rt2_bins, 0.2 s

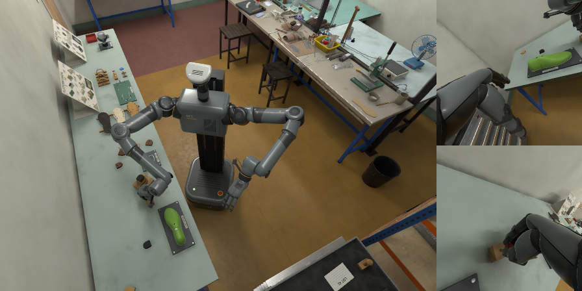R 529 -252 880, -1 0 -100, -21 -98 0, 7, tips 16 35 123, 24 56 125, 6 59 125, -13 41 58. L 504 232 1014, 16 -7 -99, -89 42 -17, 96, tips 17 13 122, 29 -106 123, 6 -107 125, -18 -107 121. Base. Camera 1005 245 2168, -58 -10 -81, -17 99 0

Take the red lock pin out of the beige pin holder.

0 128 128 148 128 128 128 255 128 128 128 128 128 128 128 128 128 128 129 127 128 128 128 128 128 128 0 128 128 128 128 128 128 128 128 128 128 128 128 128 128 128
